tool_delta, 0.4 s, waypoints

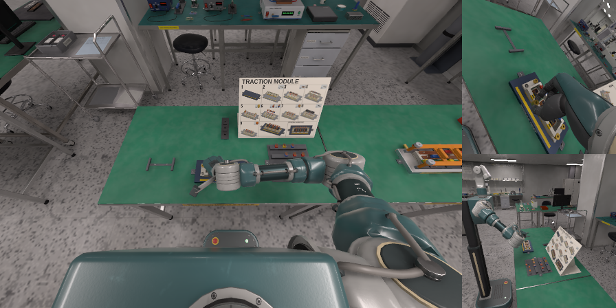R -79 609 245, -1 100 0, -52 -1 85, 3, tips 15 32 125, 16 58 126, 7 44 68, -10 41 61, -21 40 55. Base. Head 0 60. Camera 689, 0 87 50, 100 0 0

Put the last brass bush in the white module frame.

R519529501500499529497t501507498i501494498m500500500r500500500l500500500 B500500500
